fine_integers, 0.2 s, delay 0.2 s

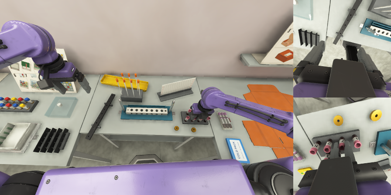R 361 -298 62, 0 0 -100, 8 100 0, 17. L 415 283 291, 0 0 -100, 0 -100 0, 94. Base. Head -3 56. Camera 121 -3 648, 56 -3 -83, -5 -100 0
36123,-29779,6160,1256,31372,-28,1689,41469,28341,29053,-31413,-9,-2,9400,0,0,0,-477,9793

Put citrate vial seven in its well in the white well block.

36104,-29569,8637,779,31392,-26,1190,41454,28355,29062,-31413,-19,-6,9400,2,0,-1,-474,9776
